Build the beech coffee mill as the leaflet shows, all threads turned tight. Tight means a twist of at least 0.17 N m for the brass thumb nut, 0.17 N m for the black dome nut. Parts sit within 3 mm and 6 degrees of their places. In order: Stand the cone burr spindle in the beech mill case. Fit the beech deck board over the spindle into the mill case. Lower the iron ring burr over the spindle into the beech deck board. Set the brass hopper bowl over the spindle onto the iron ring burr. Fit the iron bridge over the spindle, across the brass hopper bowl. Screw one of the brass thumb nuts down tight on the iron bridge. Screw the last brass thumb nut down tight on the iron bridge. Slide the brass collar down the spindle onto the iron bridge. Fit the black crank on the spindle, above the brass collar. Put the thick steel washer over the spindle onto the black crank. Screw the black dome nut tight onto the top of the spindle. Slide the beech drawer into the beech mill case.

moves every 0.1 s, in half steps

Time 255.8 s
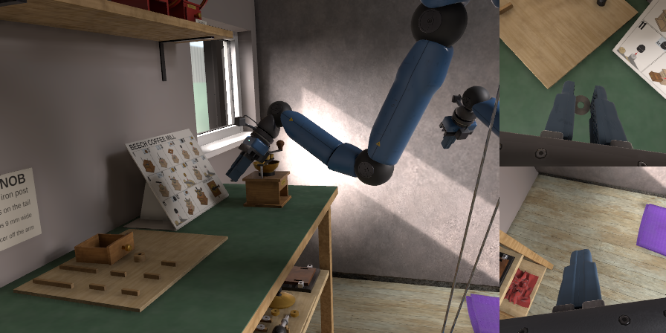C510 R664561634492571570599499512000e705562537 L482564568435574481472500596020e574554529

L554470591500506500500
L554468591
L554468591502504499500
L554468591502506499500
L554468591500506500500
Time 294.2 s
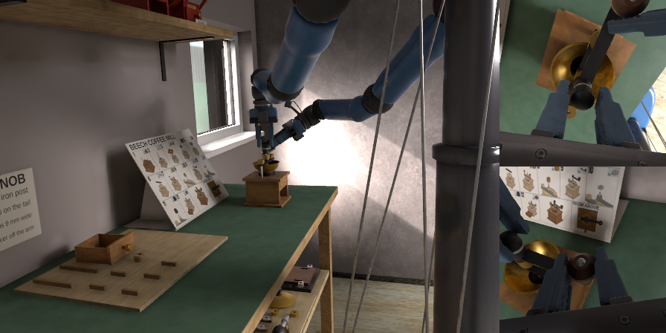C510 R514555663415550483480500598029e598515601 L509553640500600500599500487031e522499561

L500500497500500500469
hold
L500500500
hold
L500500500501508502500
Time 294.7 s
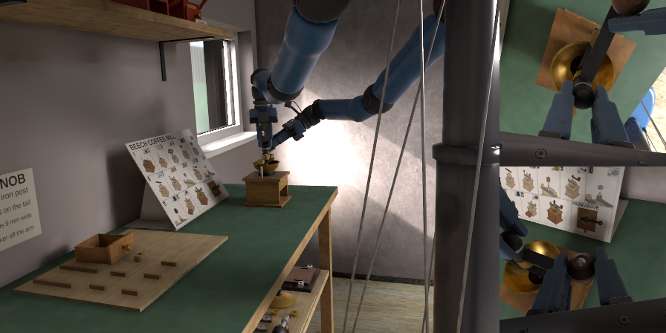C510 R514555663415550483480499598029e598515601 L509553639500600500599500486023e522500561

L500500500501546502500
L500500500500586500500
L500500500500604500500
L500500500500608500500
L500500500500608500500
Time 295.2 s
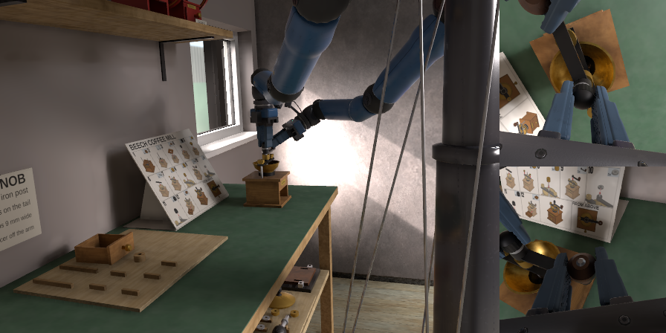C510 R514555663415550483480499598029e598515601 L509553639500600500555500417023e522500561

L500500500500608500500
L500500500500608500500
L500500500500608500500
L500500500500608500500
L500500500500608500500
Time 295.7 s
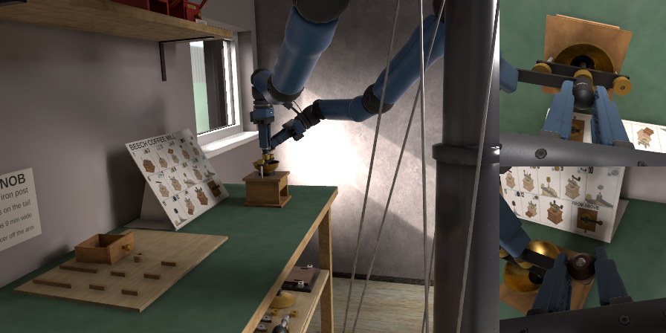C510 R514555663415550483480499598029e598515601 L509553639500600500457500410023e522500561

L500500500500608500500
L500500500500608500500
L500500500500608500500
L500500500500608500500
L500500500500608500500
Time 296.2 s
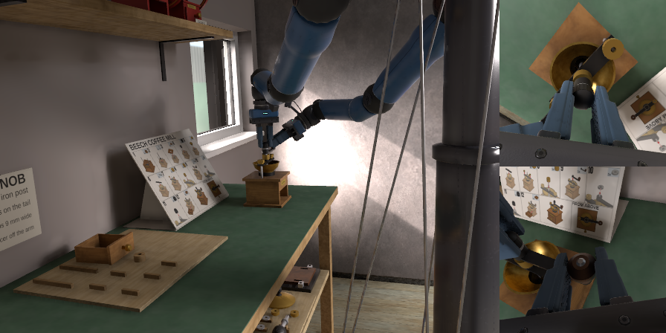C510 R514555663415550483480499598029e598515601 L509553639500600500401500490023e522500561

L500500500500608500500
L501500502500608500500
L501500502500608500500
L500500500500608500500
L500500500500608500500
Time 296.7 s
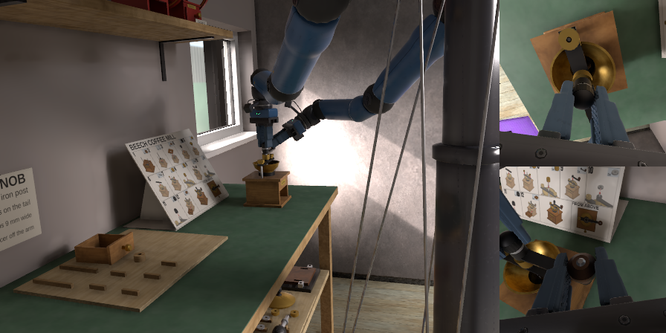C510 R514555663415550483480499598029e598515601 L509553639500600500440500580023e522500561

L500500500501608502500
L500500500501608502500
L500500500500608500500
L500500500500608500500
L500500500500608500500
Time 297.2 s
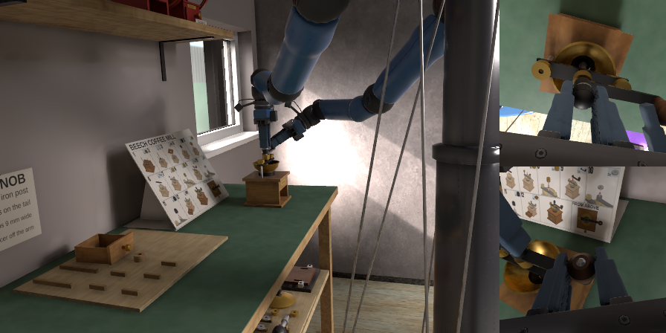C510 R514555663415550483480499598029e598515601 L509554639500600500538500593023e522500561

L500500500500608500500
L500500500500608500500
L500500500500600500500
L500500500500562500500
hold
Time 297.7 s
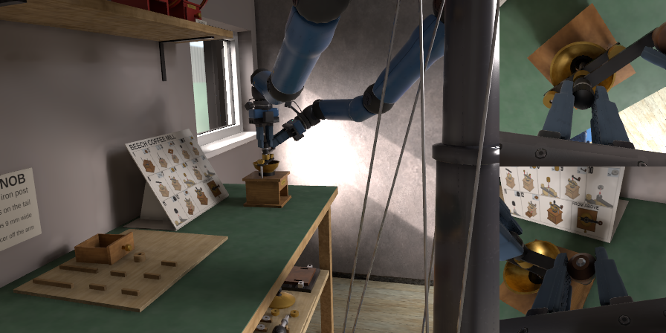C510 R514555663415550483480499598029e598515601 L509554639500600500592500539023e522500561

hold
hold
L500500500500500500510
L500500500500502500508
hold
hold
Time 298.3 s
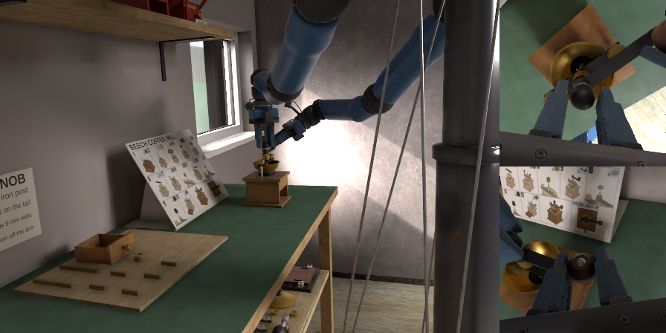C510 R514555663415550483480500598029e598515601 L509554640500600500593500538032e522500561

L500498500501474502500
L500498500501430502500
L502500499500402500500
L500500500502394499500
L500498500502392499500
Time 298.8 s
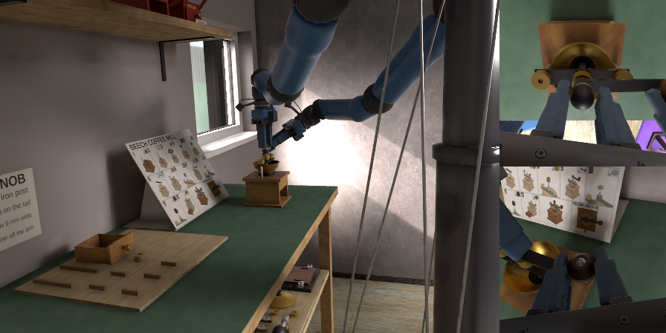C510 R514555663415550483480500598029e598515601 L509554640500600500541500591031e522500561

L500498500500392500500
L500498500500392500500
L502500499500392500500
L502500499500392500500
L500500500500394500500
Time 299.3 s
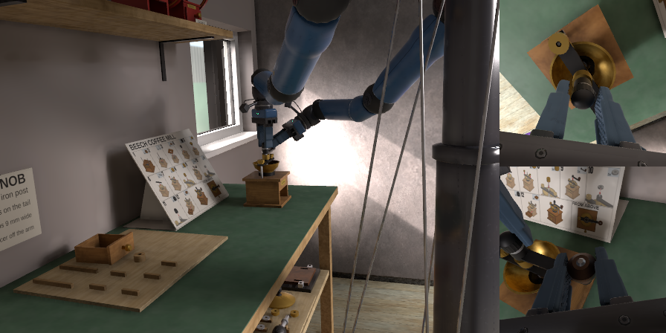C510 R514555663415550483480500598029e598515601 L509554640500600500443500582031e522500561

L500500500502394499500
L500500500502392499500
L500498500500392500500
L500498500500392500500
L502500499500392500500
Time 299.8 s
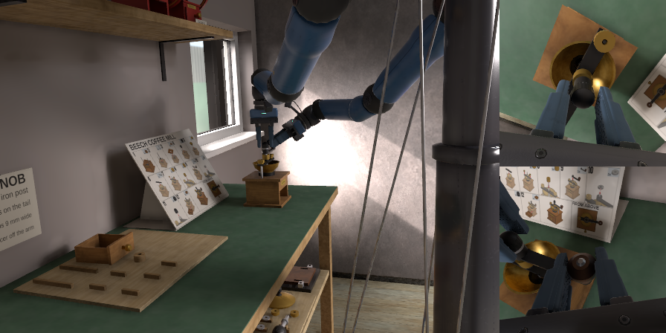C510 R514555663415550483480500598029e598515601 L509554640500600500400500494031e522500561

L502500499500392500500
L500498500502392499500
L499500498502392499500
L499500498500392500500
L500498500500392500500
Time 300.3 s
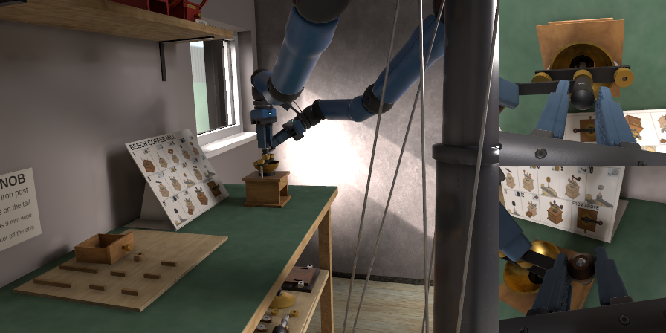C510 R514555663415550483480500598029e598515601 L509554640500600500454500411031e522500561

L501498502502394499500
L502500499502392499500
L500500500500392500500
L500500500500394500500
L500498500500392500500
